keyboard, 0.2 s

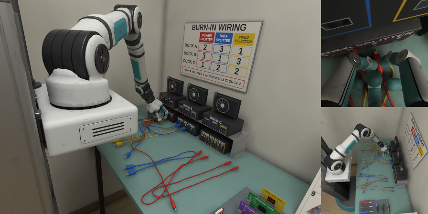R 36 491 1065, 49 85 20, -42 43 -80, 19, tips 0 -5 140, 19 2 141, 16 22 108, 12 -17 93, -25 -8 108. Base. Camera 1305, 2 36 93, 100 -6 0

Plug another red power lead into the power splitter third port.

> d2 r6 w2 e1 x1
